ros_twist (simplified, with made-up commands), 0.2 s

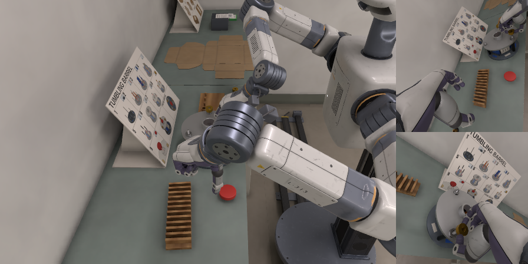R 455 58 142, 0 -1 -100, 96 -28 0, 13, tips 17 27 107, 17 65 108, 7 45 63, -10 43 56, -22 42 51. L 511 419 285, -1 0 -100, -70 71 0, 63, tips 15 -8 124, 23 -86 126, 6 -85 126, -10 -41 66, -22 -39 59. Base. Camera 455 856 771, 11 -77 -63, -99 -10 -5

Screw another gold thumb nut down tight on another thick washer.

right_twist: {linear: {x: 0.000, y: 0.005, z: -0.012}, angular: {x: 0.00, y: 0.00, z: 0.00}}
right_gripper: {position: 0.000}
right_thumb: {thumb_x: 0.000, thumb_y: 0.000, thumb_z: 0.000}
right_index: {index_x: 0.000, index_y: 0.000, index_z: 0.000}
right_middle: {middle_x: 0.000, middle_y: 0.000, middle_z: 0.000}
right_ring: {ring_x: 0.000, ring_y: 0.000, ring_z: 0.000}
right_little: {little_x: 0.000, little_y: 0.000, little_z: 0.000}
left_twist: {linear: {x: 0.000, y: 0.000, z: 0.000}, angular: {x: 0.00, y: 0.00, z: 0.00}}
left_gripper: {position: 0.063}
left_thumb: {thumb_x: 0.000, thumb_y: 0.000, thumb_z: 0.000}
left_index: {index_x: 0.000, index_y: 0.000, index_z: 0.000}
left_middle: {middle_x: 0.000, middle_y: 0.000, middle_z: 0.000}
left_ring: {ring_x: 0.000, ring_y: 0.000, ring_z: 0.000}
left_little: {little_x: 0.000, little_y: 0.000, little_z: 0.000}
cmd_vel: {linear: {x: 0.000, y: 0.000}, angular: {z: 0.00}}
